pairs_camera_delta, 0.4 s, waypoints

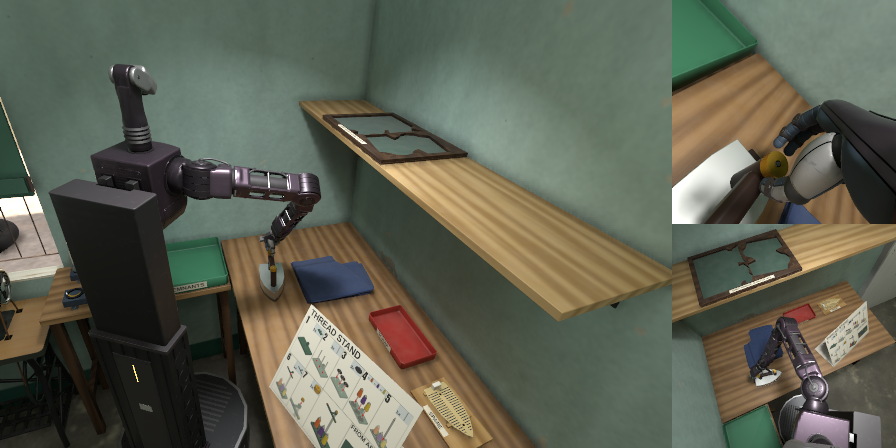R -270 111 1541, -9 85 52, -44 -50 74, 32, tips 12 17 105, 20 61 106, 5 61 105, -8 33 56, -18 33 50. Base. Camera 1048, 8 -85 -51

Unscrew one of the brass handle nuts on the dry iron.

position x=+1 y=+2 z=-1 rotation rx=-3.9 ry=+40.1 rz=+23.6 grip=+1 thumb thumb_x=+0 thumb_y=+0 thumb_z=+0 index index_x=+0 index_y=+0 index_z=+0 middle middle_x=+0 middle_y=+0 middle_z=+0 little little_x=+0 little_y=+0 little_z=+0 | base forward=+0 left=+0 turn_left=+0.0
